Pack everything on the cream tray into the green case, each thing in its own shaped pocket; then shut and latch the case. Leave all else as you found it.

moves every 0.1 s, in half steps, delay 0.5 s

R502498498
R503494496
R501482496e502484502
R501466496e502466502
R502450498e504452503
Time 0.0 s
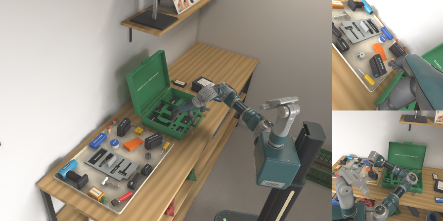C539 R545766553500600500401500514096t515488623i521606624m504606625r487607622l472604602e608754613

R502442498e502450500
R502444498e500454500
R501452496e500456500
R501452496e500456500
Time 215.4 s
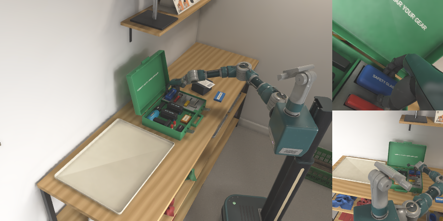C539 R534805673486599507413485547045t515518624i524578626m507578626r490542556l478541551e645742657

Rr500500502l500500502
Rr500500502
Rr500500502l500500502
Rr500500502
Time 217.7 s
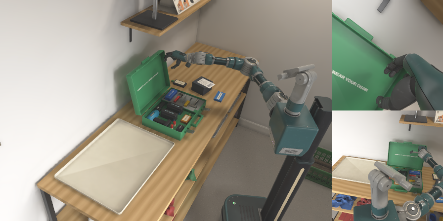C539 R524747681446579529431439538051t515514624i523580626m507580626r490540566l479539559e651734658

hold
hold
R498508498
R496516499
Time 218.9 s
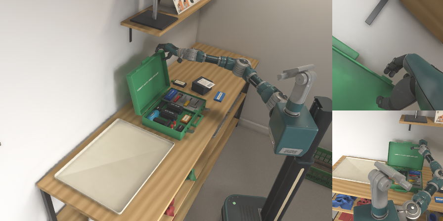C539 R510741689437570534439428533051t515514624i523580626m507580626r490540566l479539559e638734653

R576492456i500495499m499495499e569506524
R583498454m500495499e573508521
R585504454i500495500m500494500
R581510455m500494499
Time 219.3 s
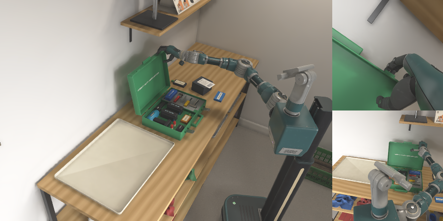C539 R514743686437569534439428533054t515514624i524583626m507583626r490540566l479539559e643736656

R574514460m500493499
R566516465
R553512470
R542504476m499495500
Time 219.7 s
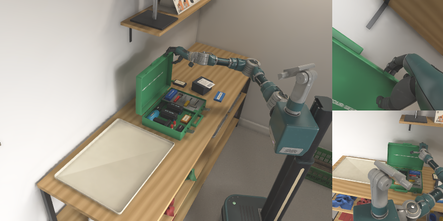C539 R529740678436569534440427533053t515514624i524581625m506582625r490540566l479539559e657737661

R528498485
R517496489i500502500
R508496491i500503500m500501501
Rm500502501
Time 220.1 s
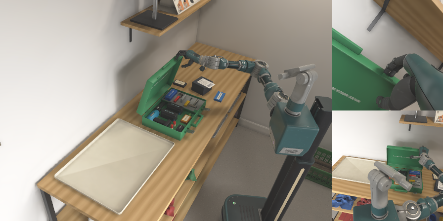C539 R544741670436568535440427533050t515514624i524578625m507580625r490540566l479539559e671740663

Rm501504500
Rt501502500
Rt501503500
hold
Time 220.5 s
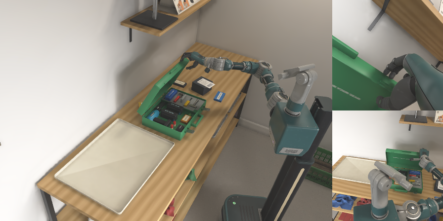C539 R550741667437569534439428533047t515514624i524577625m506575625r490540566l479539559e676742663

R503496496
hold
Rt500503499
hold
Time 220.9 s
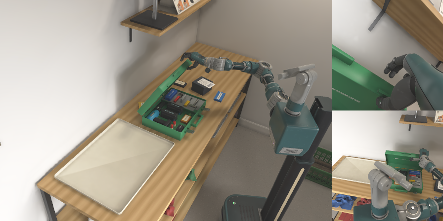C539 R551741667437570534439428533052t515512624i524579625m506579625r490540566l479539559e676742663

Rt500504499
Rt500504500
R507500493t500497500i500506500m500506500
R518508489t500489500i500512500m500512500
R535524481502500502500t501481500i500515500m500516500
R555544472t501481500i500514500m500515500
R566558465502500502500t501483498i500509500
R569568461502500502500t500490498i500505500e568522489
R565576462502500502500
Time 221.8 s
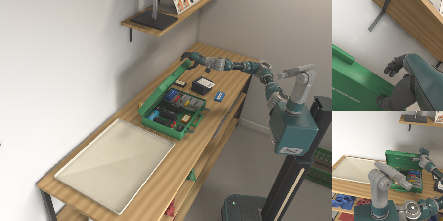C539 R551741667437570534439428533052t515513624i524581625m507581625r490540566l479539559e676742663

R558582465501500504500t500501500
R551586470t500505502
R544584474502498502500t500507502
R535582481502500502500t500508503
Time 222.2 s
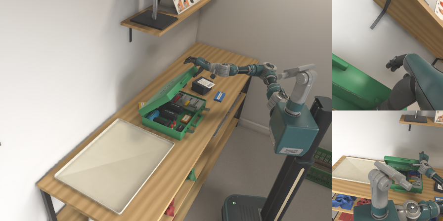C539 R561749662436568535440427532095t516489623i524599625m507599625r490540566l479539559e686744663

R526578483502500502500t500509503
R519574486t499509502e498506500
R515570489t499509503
R512562492502500500500t500509502
